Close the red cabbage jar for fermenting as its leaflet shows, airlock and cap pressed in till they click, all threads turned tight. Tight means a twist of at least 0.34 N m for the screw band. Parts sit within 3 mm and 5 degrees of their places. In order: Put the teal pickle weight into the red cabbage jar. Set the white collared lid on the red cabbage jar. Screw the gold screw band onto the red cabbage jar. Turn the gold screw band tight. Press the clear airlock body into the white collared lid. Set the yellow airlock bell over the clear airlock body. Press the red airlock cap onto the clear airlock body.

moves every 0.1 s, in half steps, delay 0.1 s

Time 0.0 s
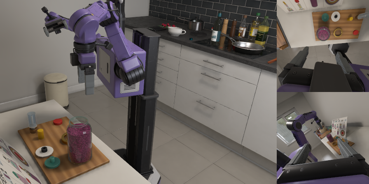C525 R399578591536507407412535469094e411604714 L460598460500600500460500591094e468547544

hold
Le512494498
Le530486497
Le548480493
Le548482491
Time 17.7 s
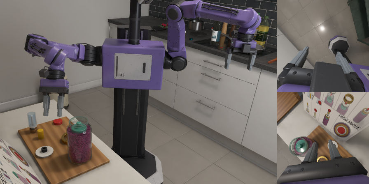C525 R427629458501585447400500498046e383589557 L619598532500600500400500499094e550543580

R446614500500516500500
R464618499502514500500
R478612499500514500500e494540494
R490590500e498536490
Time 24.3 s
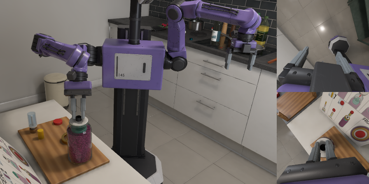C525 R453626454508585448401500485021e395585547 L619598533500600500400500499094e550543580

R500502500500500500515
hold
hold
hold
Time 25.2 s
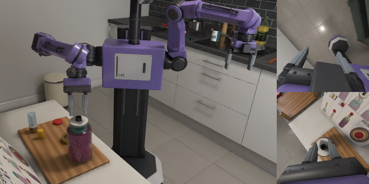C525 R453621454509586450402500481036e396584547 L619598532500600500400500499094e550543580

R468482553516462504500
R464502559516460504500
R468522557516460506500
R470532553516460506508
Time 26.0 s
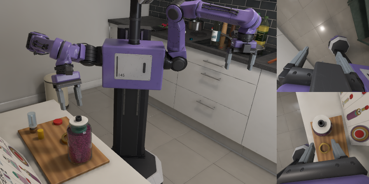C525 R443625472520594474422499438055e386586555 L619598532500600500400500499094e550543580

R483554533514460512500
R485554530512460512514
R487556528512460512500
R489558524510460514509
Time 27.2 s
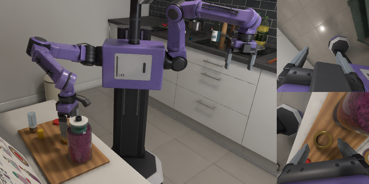C525 R437657483503600500482500402094e388591551 L619598532500600500400500499094e550543580

R500530502500494502500
R500514500
hold
R500500500
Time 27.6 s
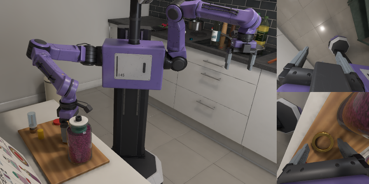C525 R437664484500600500489500401094e388593550 L619598532500600500400500499094e550543580

hold
hold
R500500500
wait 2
R500514500
R498526502
R498532502
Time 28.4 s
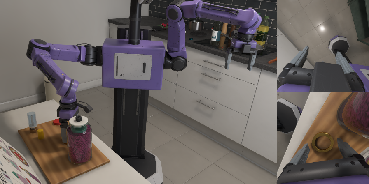C525 R437664484500600500489500401094e388594550 L619598532500600500400500499094e550543580

R500526500
R500516500
hold
hold
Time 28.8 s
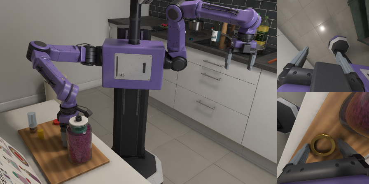C525 R437670484500600500489500401094e388596549 L619598532500600500400500499094e550543580

R500500500500500500460
R500500500500500500460
R500500500500500500460
R500500500500500500490
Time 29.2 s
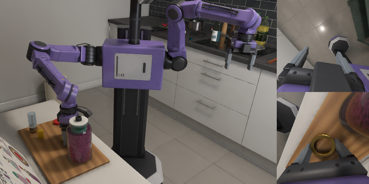C525 R437670484500600500489500401075e388596549 L619598532500600500400500499094e550543580

R500494502500498500490
R498470502500494500490
R496440502500488500500
R494410504500476500500
R492392504500466502500
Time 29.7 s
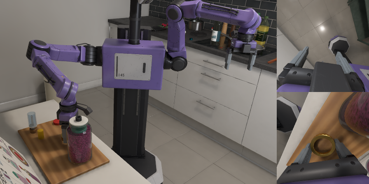C525 R437665484500600500492500400075e387594550 L619598532500600500400500499094e550543580

R494386502500460502500
R496390496500458500500
R500396492500456500500
R504398486500456500500
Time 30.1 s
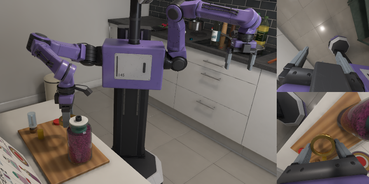C525 R436646484500600500515500401075e388586553 L619598533500600500400500499094e550543580

R509402478500456502500
R517406469502456500500
R525416457500456500500
R534428445500456500500
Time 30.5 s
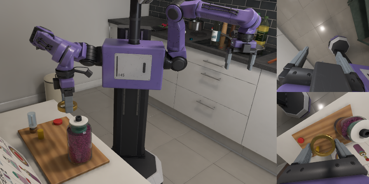C525 R437628481500600500542500409075e394578552 L619598533500600500400500499094e550543580

R542446431500456500500
R551468420500458502500
R557496414498458500500
R557520416498462500500
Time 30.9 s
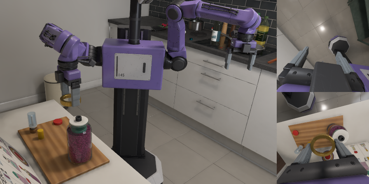C525 R444617469500600501565501424075e410574544 L619598533500600500400500499094e550543580

R542534435498470500500
R525536459498480500500
R511526480
R502514494498496500500
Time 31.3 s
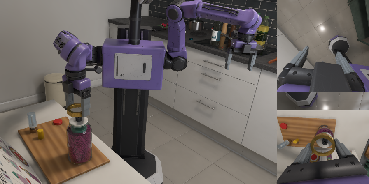C525 R452621457500600501578500438075e426580535 L619598532500600500400500499094e550543580

hold
R500502500
hold
hold
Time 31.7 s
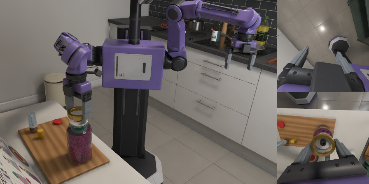C525 R453623456500600500580500439075e426581535 L619598532500600500400500499094e550543580

hold
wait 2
R500510500504500496500
R498520498508500492500
R498524498512500490500
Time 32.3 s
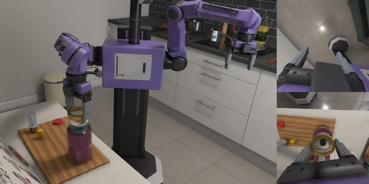C525 R453623456501600500580500439075e426581535 L619598533500600500400500499094e550543580

R498520498510500492500
R500516500
R500512500
R500510502
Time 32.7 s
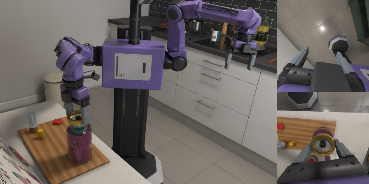C525 R453627456505600507580500439075e429585533 L619598532500600500400500499094e550543580

R500508502498500502500
R502506502496500504500
R502504502494500506500
R500504502492500508500
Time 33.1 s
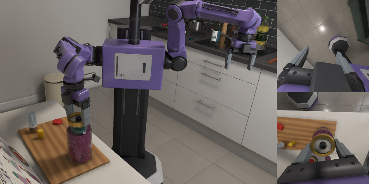C525 R453629456504600506580500439075e427585533 L619598532500600500400500499094e550543580

R500504500490500508500
hold
R500500500
hold
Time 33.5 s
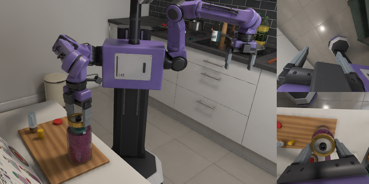C525 R453630456500600501580500439075e424583534 L619598533500600500400500499094e550543580

R500500500498500500500
hold
hold
hold
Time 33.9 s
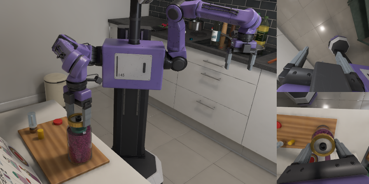C525 R453630456500600500580500439075e424583534 L619598532500600500400500499094e550543580

R500502500
R500504500500508500500
R500506500500546500500
R500506500500590500500
R500506500500622500500
R500506500500632500500
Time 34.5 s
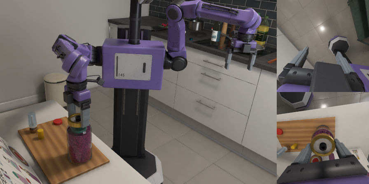C525 R453630456500600500563500422075e424583534 L619598533500600500400500499094e550543580

R500506500498634500500
R500506500498634500500
R500506500500634500500
R500506500500634500500
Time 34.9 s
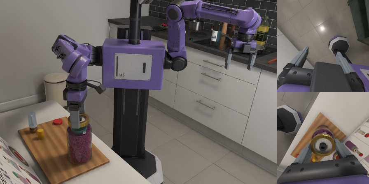C525 R453630456500600500486500401075e423583534 L619598533500600500400500499094e550543580

R500506500500634500500
R500506500498634500500
R500506500500634500500
R500506500500634500500
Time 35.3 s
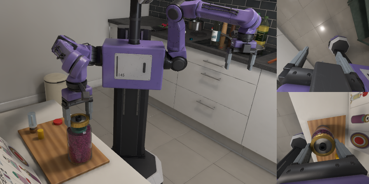C525 R453630456500600500424500435075e423584534 L619598533500600500400500499094e550543580

R500506500500634500500
R502506500500634500500
R502506500500634500500
R502506500500634500500
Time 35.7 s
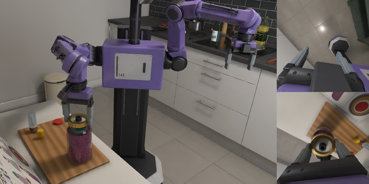C525 R453630456500600500403500523075e422584534 L619598533500600500400500499094e550543580

R502506500500634500500
R502504500502634500500
R500504500500634498500
R500504500500626498500
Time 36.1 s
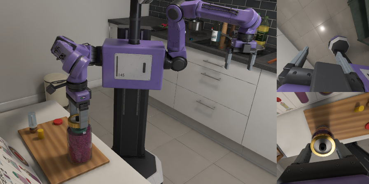C525 R453630456500600499442500582075e422585534 L619598533500600500400500499094e550543580

R500504500500588498500
R502502500500544500500
hold
hold
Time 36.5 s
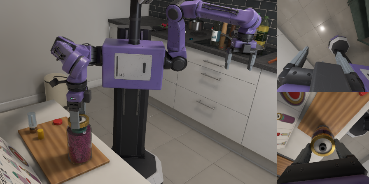C525 R453630456500600500508500600075e422585534 L619598533500600500400500499094e550543580

hold
hold
R500500500500502500513
hold
hold
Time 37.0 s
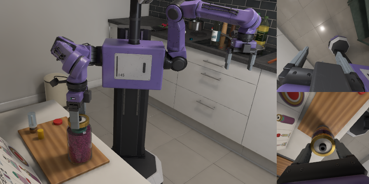C525 R453630456500600500509500600087e422585534 L619598532500600500400500499094e550543580

R500498500500500500500
R500498500500492500500
R500500500500454500500
R500500500500410500500
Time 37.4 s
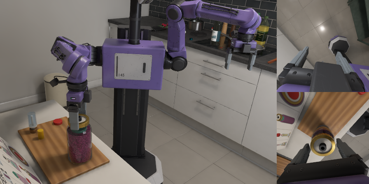C525 R453630456500600500506500600088e422585534 L619598532500600500400500499094e550543580

R500500500500378500500
R500500500500368500500
R500500500500368500500
R500500500500368500500
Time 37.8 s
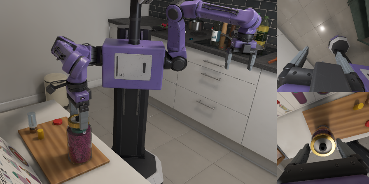C525 R453630456500600500438500579088e422585534 L619598532500600500400500499094e550543580

R500498500500368500500
R500500500500366500500
R500500500500366500500
R500500500500368500500
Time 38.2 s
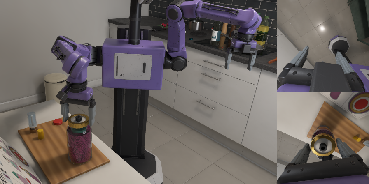C525 R453630456500600500400500507088e423584534 L619598532500600500400500499094e550543580

R500498500500368500500
R498498500500368500500
R498500500500368500500
R498500500500368500500
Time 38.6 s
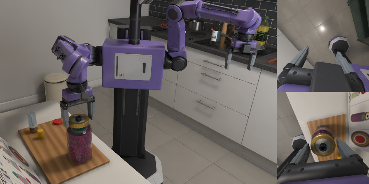C525 R453630456500600500427500431088e423584534 L619598532500600500400500499094e550543580

R500500500500368500500
R500500500500374500500
R500500500500412500500
hold
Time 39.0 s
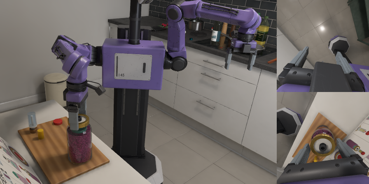C525 R453630456500600500499500400088e423584534 L619598532500600500400500499094e550543580

hold
hold
hold
R500500502500500500460
R500500502500500500460
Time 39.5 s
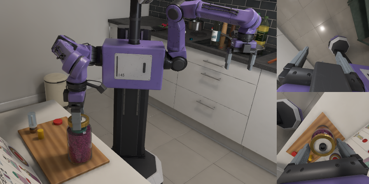C525 R453630456500600500509500400088e423584534 L619598532500600500400500499094e550543580

R500500500500500500460
R500500500500500500490
R500500500500500500490
R500500500500500500490
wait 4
R500502500500524500500
R500508500500566500500
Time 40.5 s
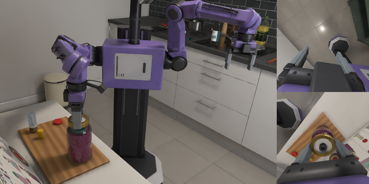C525 R453630456500600500509500400075e423584534 L619598532500600500400500499094e550543580

R500514500500606500500
R500520500500624500500
R500526500500628500500
R500526500500628500500
